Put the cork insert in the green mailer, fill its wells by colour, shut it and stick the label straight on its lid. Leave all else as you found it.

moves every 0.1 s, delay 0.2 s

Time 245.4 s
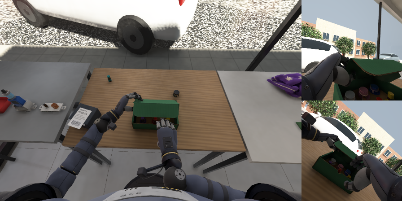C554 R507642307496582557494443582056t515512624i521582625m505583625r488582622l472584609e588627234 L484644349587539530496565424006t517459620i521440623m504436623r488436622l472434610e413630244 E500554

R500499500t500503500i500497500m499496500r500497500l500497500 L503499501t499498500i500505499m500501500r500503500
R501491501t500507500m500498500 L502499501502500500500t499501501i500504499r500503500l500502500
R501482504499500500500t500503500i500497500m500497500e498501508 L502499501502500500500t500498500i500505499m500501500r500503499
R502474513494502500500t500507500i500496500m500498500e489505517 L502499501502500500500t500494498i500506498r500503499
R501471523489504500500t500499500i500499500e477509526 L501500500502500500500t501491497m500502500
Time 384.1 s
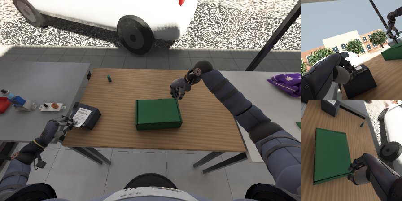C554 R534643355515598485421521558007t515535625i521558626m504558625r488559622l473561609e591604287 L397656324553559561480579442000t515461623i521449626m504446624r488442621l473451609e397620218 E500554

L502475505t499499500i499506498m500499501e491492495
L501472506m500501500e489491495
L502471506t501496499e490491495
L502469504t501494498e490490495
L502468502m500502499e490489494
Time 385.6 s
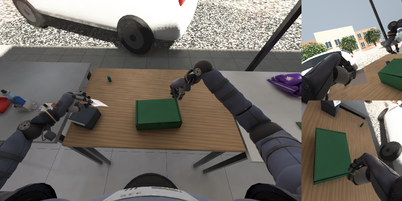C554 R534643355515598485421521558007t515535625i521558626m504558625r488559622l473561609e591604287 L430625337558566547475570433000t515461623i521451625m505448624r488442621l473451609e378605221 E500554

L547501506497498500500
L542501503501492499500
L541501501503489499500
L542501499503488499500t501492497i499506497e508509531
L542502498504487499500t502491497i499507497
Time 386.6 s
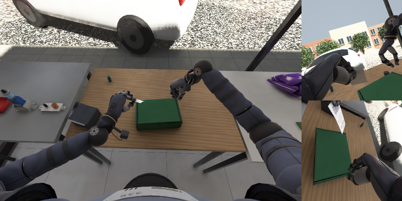C554 R534643355515598485421521558007t515535625i521558626m504558625r488559622l473561609e591604287 L477626340547563562496572431000t514463624i521453625m504449624r488442621l473451609e383610253 E500554

L544501496504488499500
L543501496503488499500
L537501496503489499500
L528501497503492499500
L515500498501496499500
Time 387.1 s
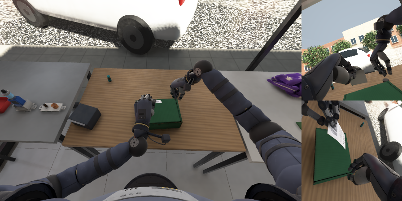C554 R534643355515598485421521558007t515535625i521558626m504558625r488559622l473561609e591604287 L500626337532557576513576437000t515462624i521452625m505448624r488442621l473451609e415630252 E500554

L505500499
L500500500500500500500
hold
L500500500
L500506504500500499500
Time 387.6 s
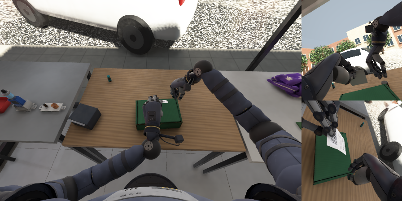C554 R534643355515598485421521558007t515535625i521558626m504558625r488559622l473561609e591604287 L508626337526555579519578440000t515462624i521452625m505448624r488442621l473451609e427633251 E500554

L499514509500499499500
L498519513500499498500
L497521514500499498500
L498519510500499499500
L499515503
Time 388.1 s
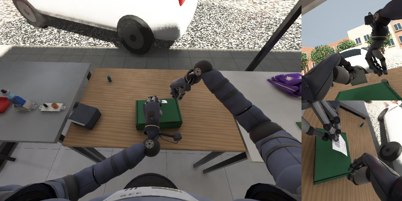C554 R534643355515598485421521558007t515535625i521558626m504558625r488559622l473561609e591604287 L508633341527554580521577440000t515462624i521452625m505448624r488442621l473451609e427633252 E500554

L500512497
L501512492
L501512490
L500513490
L500514491
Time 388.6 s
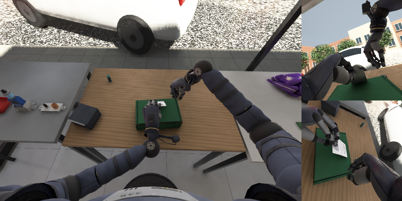C554 R534643355515598485421521558007t515535625i521558626m504558625r488559622l473561609e591604287 L507641341526554580522577440000t515462624i521452625m505448624r488442621l473451609e428633252 E500554

L501514492e500500498
L501514493
L500514494
L500515495
L500514496
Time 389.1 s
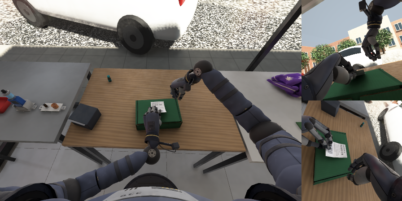C554 R534643355515598485421521558007t515535625i521558626m504558625r488559622l473561609e591604287 L508648336526554580522577441000t515462624i521452625m505448624r488442621l473451609e427633250 E500554

L500509498
hold
hold
R490503499501500501500
R479506498502500502500
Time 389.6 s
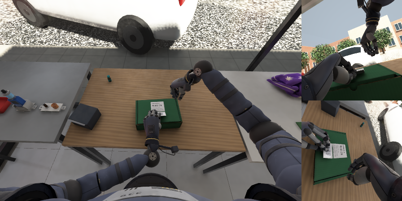C554 R534643355515598485421521558007t515535625i521558626m504558625r488559622l473561609e591604287 L508653335526554580522577441000t515462624i521452625m505448624r488442621l473451609e428633249 E500554

R467509497503501503500
R458511497503501503500
R457511497503500503500
R462511497503500503500
R475511497502501503500
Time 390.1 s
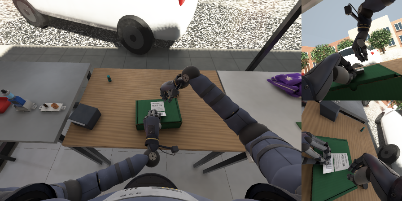C554 R518647355510599489421515559008t515535625i521558626m504558625r488559622l473561609e585608287 L508653335526554580522577440000t515462624i521452625m505448624r488442621l473451609e428633249 E500554

R488511498
R496512498501500501500
R499512499
R500512499
R500511500 Lt502495499i499502500
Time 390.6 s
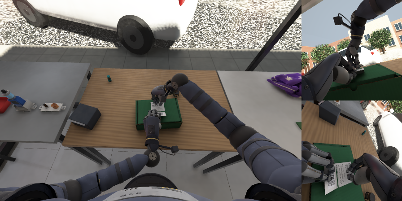C554 R509654354507599491421511560008t515535625i521558626m504558625r488559622l473561609e578612287 L508653335526554580522577440000t515462624i521452625m505448624r488442621l473451609e428633249 E500554

R501514499 Lt501498500i500501500m500501500
R502517498i500503501 Lt500501500i500499500m500499500r500499500l500499500
Ri500505502m500503501 Lt500502500i500498501m500498500r500497500l500497500
Rt501500500i500506502 Lt500503500i500497501m500496500r500496500l500496500
R503517498 L501500498t500504500i500496501m500495500r500495500l500495500
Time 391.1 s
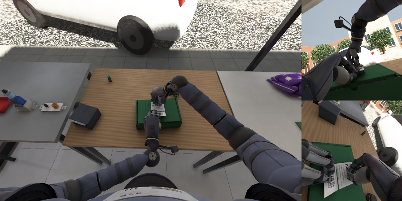C554 R508656355506600493420509560005t514535625i521555624m504556625r488559622l473561609e577613287 L508654335526554580522577441000t515464625i521451625m505447624r488442621l473450609e428633250 E500554

Ri500508502m499504501 L501500494t500506500i500489501m500496500r500497500l500490500
Rt501501500m499504502 L501500491t500507500i500492500m500497501r500501500
Ri501510503 L501500488t500507500i500494499r500503500
R503517497m500504502 L501499483t500508500m499498501
Rt500503499i501511503 L500499479t501512500i500496499m499496500r500498500l500496500
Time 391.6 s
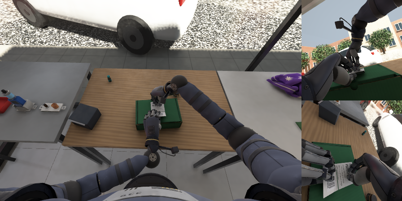C554 R508656354506600492420509560007t515534625i521555624m504557624r488559622l473561609e577613286 L507653334526554580522578441009t515465624i521441626m505442625r488438621l473439609e428633248 E500554

Rt497505499m500505503 L496498478t502521500i500488500m500488500r500490500l500488500e490499488
Ri500512503 L490496477t502532498i500481500m500485500r499481500l500485500e484498487
Rt494507498i500513504m499506503 L482494479t502533497m500486500l500487500e477496486
R505514501t493507498i500513504 L474493481t500532497m500490500l500490500e471494486
R504506501t494505498i500513504 L466492491499500500500t498526497r500497500e466491489
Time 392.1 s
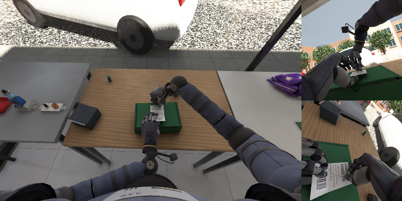C554 R507656354506599492420510559008t519533625i521555624m504557625r488559622l473561609e577613286 L504651326526553581522578441036t518478623i521426625m504428625r488426621l473425610e424633245 E500554

R504497500499500498500t499500500i500514504 L462486499t498500501e463488492
R503490494t501497501 L458483500t498484503e460483493
R502486484t502497501m500499499 L455480499t498482503e457479494
R502487478i500494499m501497499 L454479497t499488502e458475495
R501493478i500490497m501496498 L457480497e461474496
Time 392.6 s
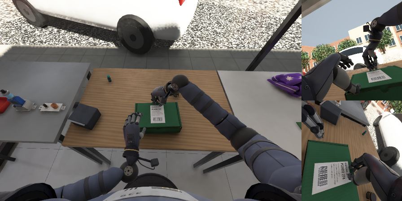C555 R509653351507599491420511560014t514537624i521569628m503562627r488559622l473561609e578613285 L484643320526554580522577440058t516494623i521421625m504421625r487420621l473418610e405627237 E500554

R501498488i500490497 L467485499t500498500e470478497
R501501497 L478491500e481484498
L489496501
hold
hold
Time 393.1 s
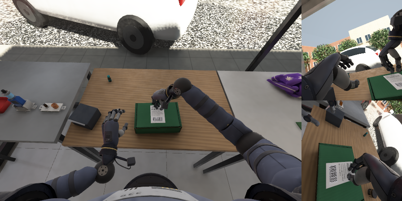C554 R509650344507599492420511560008t515536624i521559625m504558625r488559622l473561609e583614282 L466635320526554580522577440050t515486624i521421625m504421625r487420621l473418610e386615236 E500554

hold
R498502502500502500500
R496505504500503500500
R497510503500502500500
R499513501
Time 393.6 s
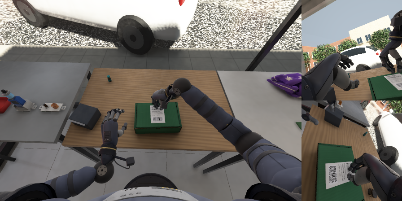C554 R509651345507599491422511561007t515536624i521558625m504558625r488559622l473561609e582614282 L465635320526554580522577441050t515486624i521421625m504421625r487420621l473418610e385614236 E500554

R500513500
R500510499
R501507499
R502505499i500502501
R502497498
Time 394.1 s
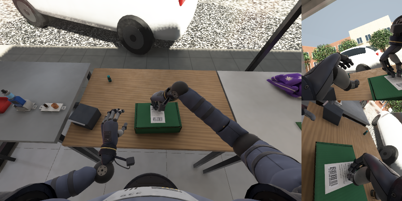C554 R508655346506599492422510562006t515536624i521556624m504558625r488559622l473561609e580616281 L465635321526554580522577441050t515486624i521421625m504421625r487420621l473418610e385614237 E500554

R502488496i500503502
R501486486
R501492475i500499500
R501502476i500499499
R501508485 L500500499
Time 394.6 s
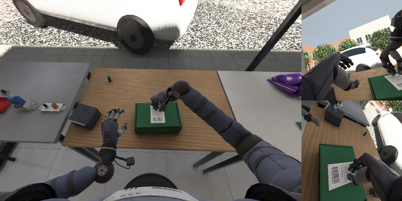C554 R508651341507599492422511562008t515536624i521559626m504558625r488559622l473561609e582615280 L466635320526554580522577441050t515486624i521421625m504421625r487420621l473418610e385614236 E500554

R500513493
R500514498
R500509499
R501505498
R502497499i501503501m500501501
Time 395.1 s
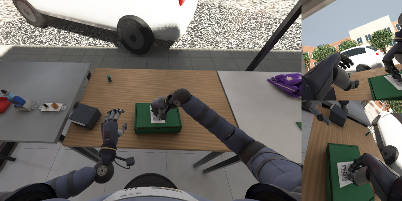C554 R508655336506600492422510562006t515536624i521556624m504558625r488559622l473561609e584618275 L465635320526554580522577441050t515486624i521421625m504421625r487420621l473418610e385614236 E500554

R502486499t500495501i501509502m500505501r500505500l500505500
R502471501t500486500i500516500m500513500r500509500l500509500
R505462501t500479500i500518500m500519500r500520500l500517500
R519463500i500515500m500516500l499516500
R535470498i500508500l500511500
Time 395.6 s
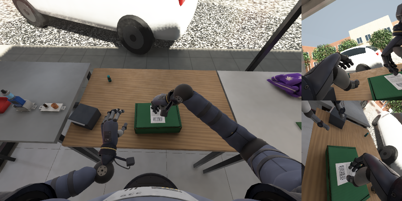C554 R509649335507599492422511562018t515531625i521565626m504563625r488564622l473565609e585616277 L465635320526554580522577441050t515486624i521421625m504421625r487420621l473418610e385614236 E500554

R547481496l500505500
R552490495
R551493495
R547494495
R537495496
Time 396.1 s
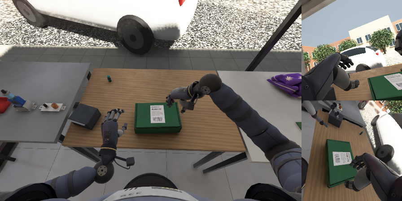C554 R531634333507599492422510562050t515514624i521579625m504579625r488580622l472582609e600608273 L465635320526554580522577441050t515486624i521421625m504421625r487420621l473418610e385614236 E500554

R526497498
R513499499
hold
hold
hold
